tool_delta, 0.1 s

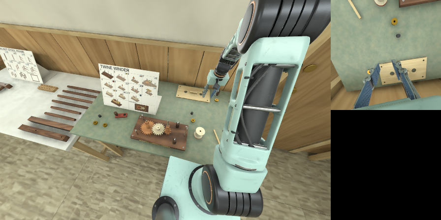R 290 552 509, 1 100 8, -99 0 13, 44. Base. Camera 691, 0 82 57, 100 0 0

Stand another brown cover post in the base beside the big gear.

R460464509501497506500 B500500500
